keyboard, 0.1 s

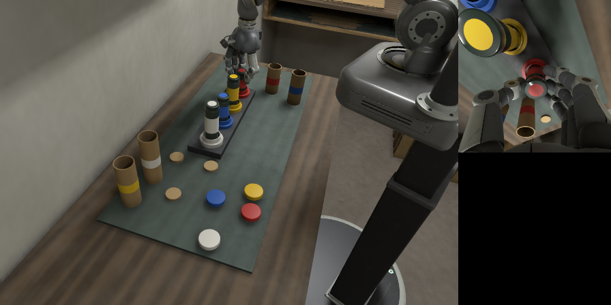R 78 605 1099, -1 100 0, -56 -1 83, 37, tips 0 -29 176, 30 24 177, 0 31 179, -30 24 177. Base. Camera 720, 3 67 74, 100 -5 0

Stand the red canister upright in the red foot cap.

> x15
